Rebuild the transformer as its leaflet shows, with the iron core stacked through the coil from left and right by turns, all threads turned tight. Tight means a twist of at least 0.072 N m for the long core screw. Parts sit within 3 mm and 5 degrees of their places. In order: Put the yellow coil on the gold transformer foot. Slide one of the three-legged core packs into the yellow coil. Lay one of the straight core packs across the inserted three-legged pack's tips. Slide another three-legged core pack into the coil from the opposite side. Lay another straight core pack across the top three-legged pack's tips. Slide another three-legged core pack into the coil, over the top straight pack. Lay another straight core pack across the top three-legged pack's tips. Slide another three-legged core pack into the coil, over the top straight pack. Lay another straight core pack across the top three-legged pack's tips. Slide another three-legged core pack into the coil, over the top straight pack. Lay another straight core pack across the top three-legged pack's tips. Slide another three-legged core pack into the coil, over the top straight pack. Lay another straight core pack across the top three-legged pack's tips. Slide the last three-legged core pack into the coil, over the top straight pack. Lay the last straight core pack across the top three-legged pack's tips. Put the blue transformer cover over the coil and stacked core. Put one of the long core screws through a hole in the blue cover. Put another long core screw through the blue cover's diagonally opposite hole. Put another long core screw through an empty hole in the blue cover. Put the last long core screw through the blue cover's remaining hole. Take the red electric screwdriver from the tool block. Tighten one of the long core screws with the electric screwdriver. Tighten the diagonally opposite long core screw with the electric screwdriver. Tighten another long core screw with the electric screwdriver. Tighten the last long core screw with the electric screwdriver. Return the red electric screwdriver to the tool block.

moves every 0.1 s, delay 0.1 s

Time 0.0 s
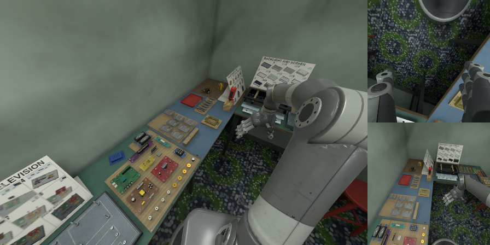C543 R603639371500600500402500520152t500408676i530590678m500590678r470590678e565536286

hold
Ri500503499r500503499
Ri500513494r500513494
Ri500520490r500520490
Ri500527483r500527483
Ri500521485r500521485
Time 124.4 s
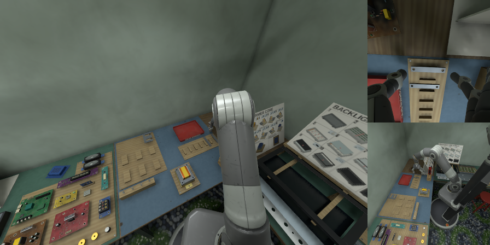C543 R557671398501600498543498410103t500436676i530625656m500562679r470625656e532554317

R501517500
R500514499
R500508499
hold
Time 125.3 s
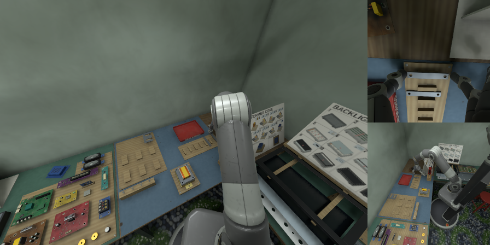C543 R558678397501600498543498410095t500440676i530625656m500558679r470625656e532556319

R501500499t500506500i500497503m500491500r500497503
Rt500516499i500493506m500475497r500493506
Rt500527497i500493506m500459493r500493506
Rt500528497i500492506m500460493r500492506
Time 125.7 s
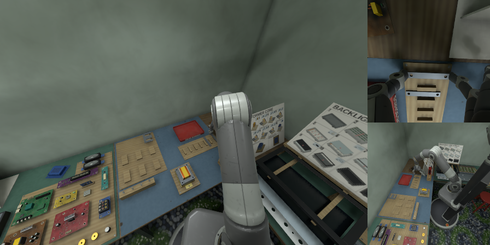C543 R558678397501600498543498410090t500442676i530620661m500555678r470620661e532556319

Rt500532495i500492506m500457491r500492506
R500499500t500531496i500492506m500458492r500492506
R499496501t500529496i500492505m500460492r500492505
R497491500500499500500t500527497i500492505m500461493r500492505
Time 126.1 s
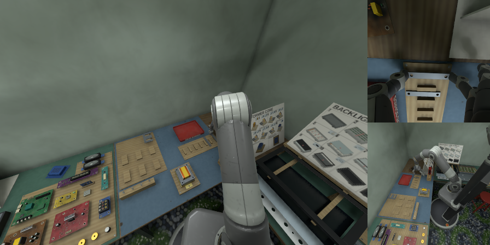C543 R558678397501600498543498410089t500443676i530610668m500555678r470610668e532556319

R489483496500491500500t500526497i500492505m500463494r500492505
R479478491500482500500t500525497i500492505m500464494r500492505
R469480486500473500500i500493504m500465494r500493504
R462485480500465500500t500524498r500496502
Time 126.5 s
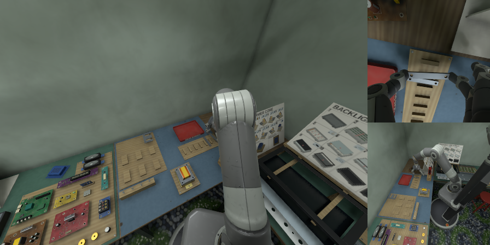C543 R549669394502600499565498424089t500443676i530600674m500555678r470600674e530549312

R458488473499458500500r500498501
R459488466499454500500i500498501m500466495r500498501
R462487461500453500500
R465487459500453500500
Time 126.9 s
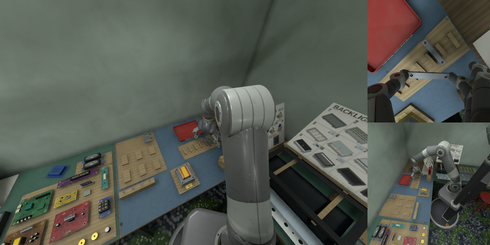C543 R531664379502600501599498484089t500443676i530598675m500555678r470598675e530539297

R467487457499453500500t500528496m500460492
R468488456499453500500t500530496m500457491r500499500
R469488455499452500500m500456491
R469487455499452500500t500530496r500499500
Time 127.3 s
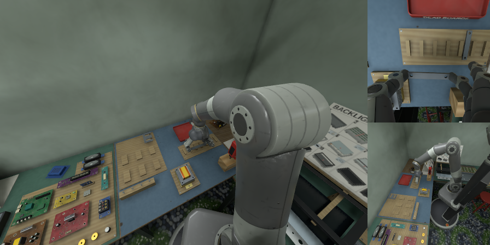C543 R516658360502600503583497556089t500443676i530598676m500555678r470596676e532531280

R469487455499453500500r500498501
R469487455499453500500
R468488455499452500500
R468490455499452500500
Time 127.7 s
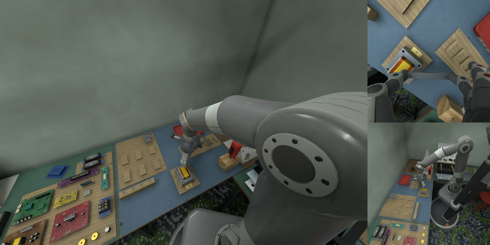C543 R502653340500600504522496597089t500443676i530597676m500555678r470595677e535526264

R469499456498453500500
R472510459498457500500
R480524473499471500500
R490532486499486501500
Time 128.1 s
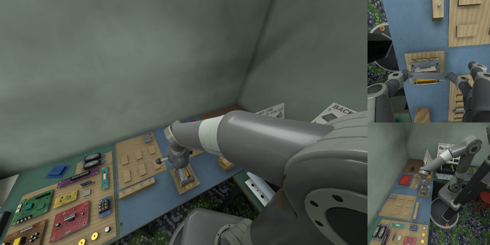C543 R490657323499600504461497592089t500443676i530597676m500555678r470595677e535526258

R496528495499495501500
R499518499
R500508500
hold
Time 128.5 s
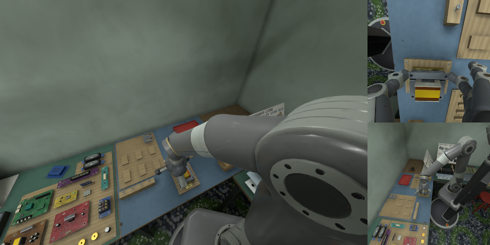C543 R489666321499600503457497590089t500443676i530597676m500555678r470595677e532527264

hold
hold
R503502501
R506504503499501500500
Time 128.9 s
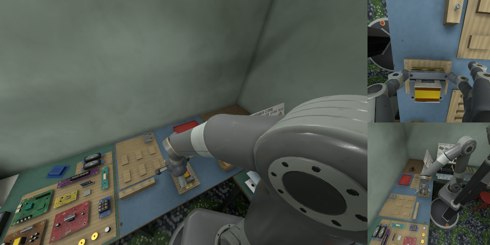C543 R490666322498600503457497590089t500443676i530597676m500555678r470595677e532527264

R506505503
R505504502
R504502501
R502501501
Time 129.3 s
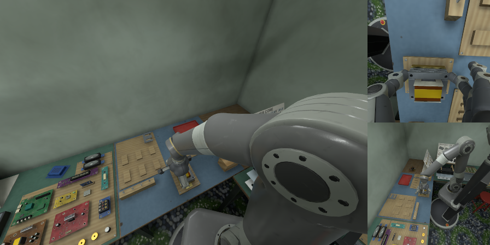C543 R492668323498600502458498591089t500443676i530597676m500555678r470595677e532527266

R501502501
R500502500
hold
R500501500
hold
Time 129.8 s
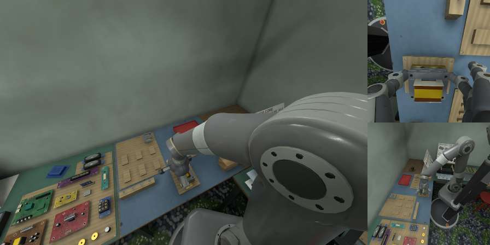C543 R492669323498600502458498591089t500443676i530597676m500555678r470595677e532527267

hold
Rt500516499m500477498
Rt500499500m500499500
Rt500498500m500501500
Rt500498500m500502500
Rt500497501m500503500
Rt500497501m500503500
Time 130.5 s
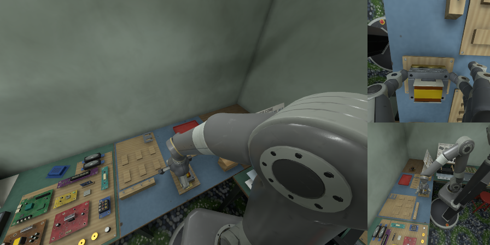C543 R492669323498600502458498591097t500439676i530597676m500559678r470595677e532527267

hold
Rt500496500i500513492m500508500r500515492
Rt500495499i500516490m500507500r500519490
Ri500516490r500516490
Ri500515489r500513491
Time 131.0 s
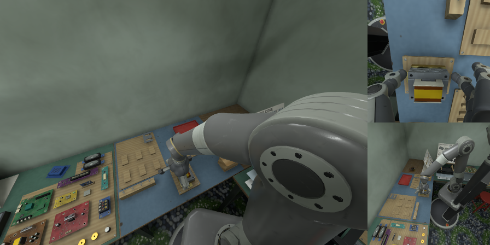C543 R492669323498600502458498591108t500435676i530610668m500566678r470610669e532527267

Rt500497500i500511491r500511491
Ri500508493r500509492
R500498500m500496500r500505495
R500490501500501500500m500499500
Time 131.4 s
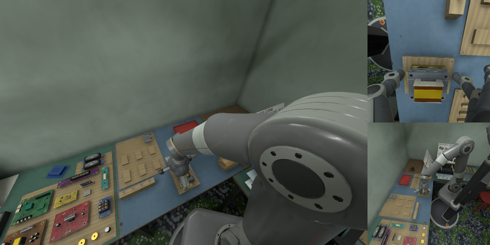C543 R492669323498600502458498591112t500431676i530623658m500566678r470619662e532527266

R496484506500507500500t500508501i500498502m500488501r500504496
R487484516500519500500t500504500i500501499m500498500r500506495
R478489526500530500500t500508500i500498502m500489500r500504496
R474496531500536499500t500500499i500501499m500503499r500505495
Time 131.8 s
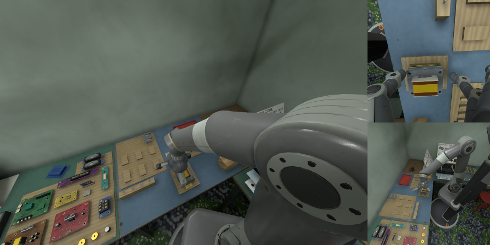C543 R488662328499600502477498597101t500436676i530623658m500559679r470621661e531528268

R473502532500538500500i500501499r500504496
R470504535500541500500m500506500r500505496
R469505537500544500500t500499500
R467505539501547501500r500504496
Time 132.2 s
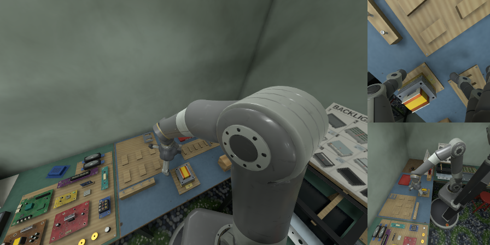C543 R475663343501600501539498592103t500435676i530624657m500562678r470622659e520534283

R466505540501548501500
R466505540501548500500r500501499
R466506540501547500500
R467505540501547501500
